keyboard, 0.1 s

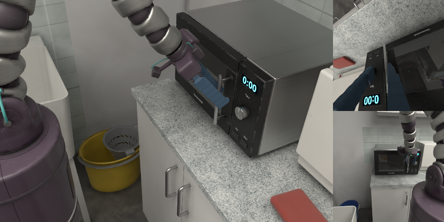R 155 612 882, 64 76 10, -15 0 99, 46. Camera 1670, 0 61 79, 100 0 0

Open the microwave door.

> x40
